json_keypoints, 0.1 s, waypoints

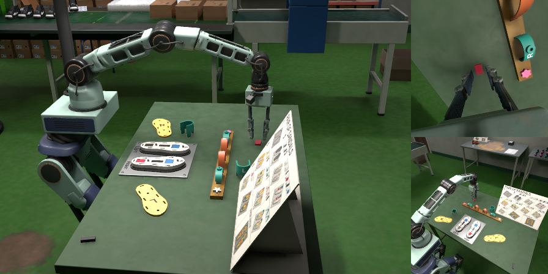R 701 -19 865, 0 0 -100, -99 13 0, 37. Base. Camera 719 -1611 1616, -12 89 -43, 99 13 -3
{"arm": {"points": [701.0, -19.1, 984.9, 729.0, -22.8, 864.8, 672.7, -15.5, 864.9]}, "base": [0.0, 0.0, 0.000]}

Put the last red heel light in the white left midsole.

{"arm": {"points": [700.9, -20.7, 968.9, 729.2, -25.0, 848.9, 672.9, -17.2, 848.8]}, "base": [0.3, 0.0, 0.000]}
